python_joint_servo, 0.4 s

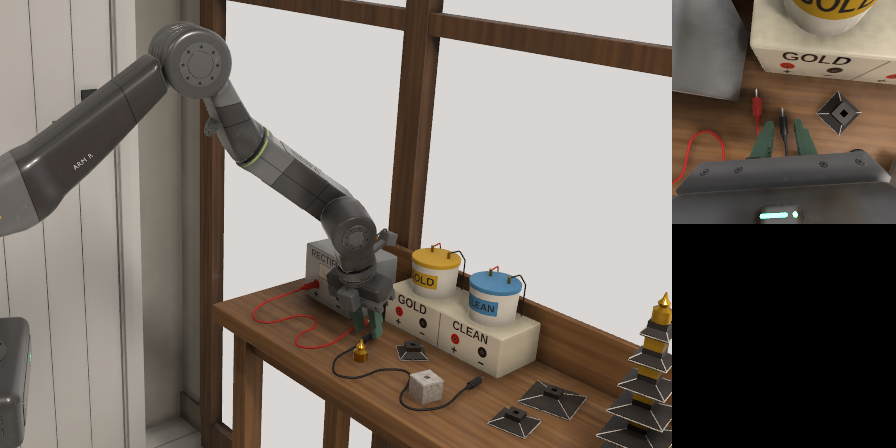R joints -11 64 62 14 36 -35, 739 106 29, 28 20 -94, 59 -81 0, 28. Torso joints 475. Camera 268 -1175 702, 28 90 -33, 96 -28 5
arm.servo_j([-0.200, 1.119, 1.090, 0.250, 0.623, -0.614])
arm.gripper.move(0.028)
torso.move(0.475)

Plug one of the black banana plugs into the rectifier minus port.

arm.servo_j([-0.200, 1.142, 1.085, 0.255, 0.606, -0.618])
